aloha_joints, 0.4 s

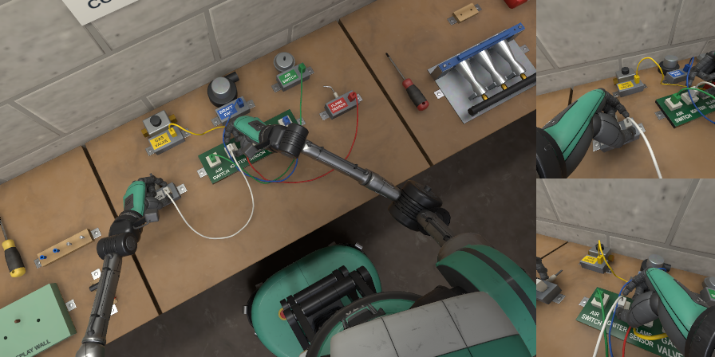R joints 43 12 -39 88 29 -61 50, 592 43 65, 0 53 -85, 100 1 1, 14, tips 15 26 124, 15 68 125, 6 43 74, -10 39 66, -22 39 58. L joints 103 66 -121 94 112 -18 20, 566 247 64, 0 -53 -85, -100 2 -1, 11, tips 16 -29 124, 16 -66 125, 7 -45 63, -10 -43 56, -22 -41 51. Torso joints 259. Base. Camera 279 103 1070, 18 -10 -98, -48 -88 0
[1.794, 1.145, -2.117, 1.643, 1.957, -0.313, 0.344, 0.12, 0.016, -0.029, 0.124, 0.016, -0.066, 0.125, 0.007, -0.045, 0.063, -0.010, -0.043, 0.056, -0.022, -0.041, 0.051, 0.745, 0.215, -0.679, 1.528, 0.504, -1.067, 0.875, 0.15, 0.015, 0.026, 0.124, 0.015, 0.068, 0.125, 0.006, 0.043, 0.074, -0.010, 0.039, 0.066, -0.022, 0.039, 0.058, 0.259, 0.000, 0.000, 0.000]

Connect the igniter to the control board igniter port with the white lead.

[1.908, 1.106, -2.158, 1.734, 1.372, -0.470, 0.890, 0.05, 0.015, -0.033, 0.124, 0.016, -0.061, 0.125, 0.007, -0.044, 0.074, -0.010, -0.040, 0.066, -0.021, -0.039, 0.060, 0.882, 0.194, -0.799, 1.506, 0.416, -1.250, 0.947, 0.07, 0.015, 0.031, 0.124, 0.015, 0.063, 0.125, 0.006, 0.044, 0.075, -0.010, 0.040, 0.067, -0.021, 0.039, 0.060, 0.261, 0.000, 0.000, 0.001]
